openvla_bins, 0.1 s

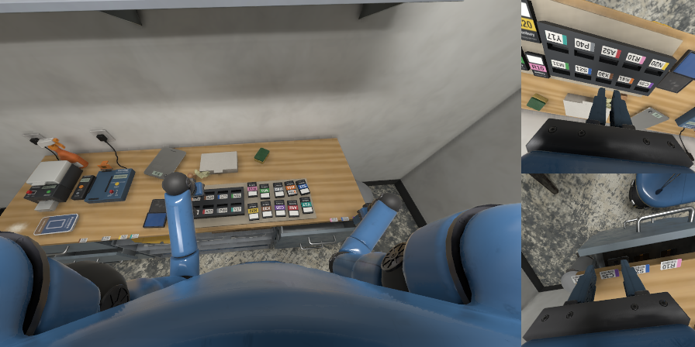R 491 230 851, 0 53 85, -100 6 -4, 46. L -270 92 755, -4 27 96, -99 12 -7, 13. Base. Camera 869, 0 -54 -84

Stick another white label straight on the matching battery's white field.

128 131 131 128 128 128 124 128 128 128 128 128 128 36 128 128 128
